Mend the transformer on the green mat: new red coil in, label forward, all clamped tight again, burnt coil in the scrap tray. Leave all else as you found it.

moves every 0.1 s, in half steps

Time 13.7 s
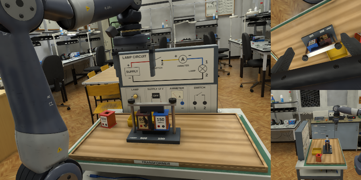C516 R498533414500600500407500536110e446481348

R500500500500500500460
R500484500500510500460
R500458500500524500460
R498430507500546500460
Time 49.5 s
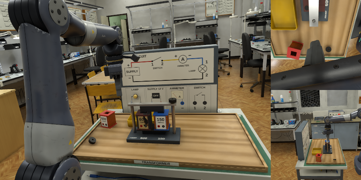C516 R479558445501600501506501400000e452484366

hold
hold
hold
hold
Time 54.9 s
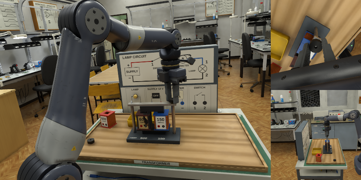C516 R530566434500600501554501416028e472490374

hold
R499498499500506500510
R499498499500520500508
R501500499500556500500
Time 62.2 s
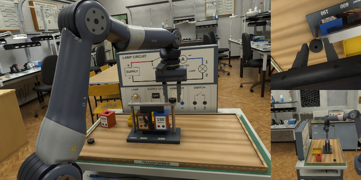C516 R530566434500600501406500535036e472490374

R500500500500612500500
R500500500500612500500
R500500497500614500500
R499498499500612500500
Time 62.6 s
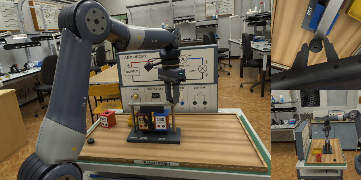C516 R530566434500600501465500594036e472490374

R499498499501610501500
R500500500501612501500
R501500499500614500500
R500498497500612500500
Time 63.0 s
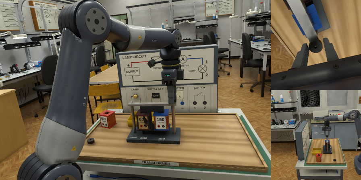C516 R530566434500600501546499589036e472490374

R499498499500612500500
R499498499500614500500
R500500500500606500500
R499500499500566500500
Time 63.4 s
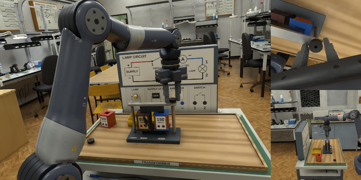C516 R530566434500600501596500527036e472490374

hold
hold
hold
R501498499500494500489
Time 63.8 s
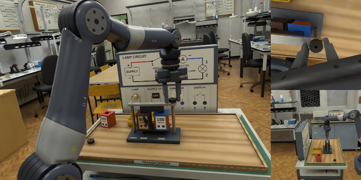C516 R530566434500600501599500517036e472490374

R501498499500482500500
R499498499501446499500
R499500499501408499500
R499500499500390500500
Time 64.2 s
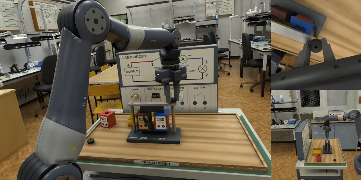C516 R530566434500600501585499553027e472490374

R499500499500388500500
R499498499500388500500
R499498499500386500500
R499498499500388500500
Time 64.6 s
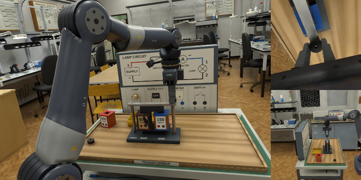C516 R530566434500600501517499599027e472490374

R499498499499388499500
R499498499499388499500
R499498499500386500500
R499498499500388500500
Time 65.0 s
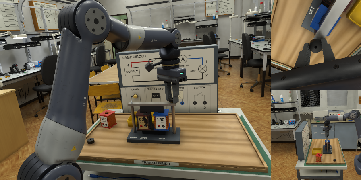C516 R530566434500600501437499578027e472490374

R500498500500390500500
R499498499500388500500
R499498499500386500500
R499498499500386500500
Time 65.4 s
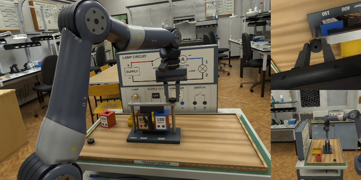C516 R530565434500600501400500505027e472490374

R499498499500388500500
R499498499500388500500
R499498499501388499500
R499498499501388499500
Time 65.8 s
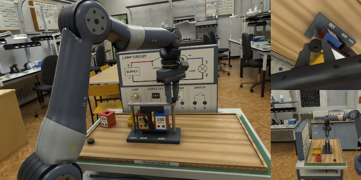C516 R530565434500600501429501429027e472490374

R499498499500388500500
R499498499499388499500
R499498499500388500500
R499498499500388500500
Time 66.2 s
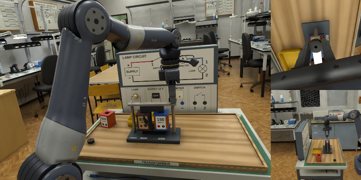C516 R530565434500600501505501400027e472490374

R499498499500394500500
R499498499501434499500
R499498499500478500500
R499498499500496500500
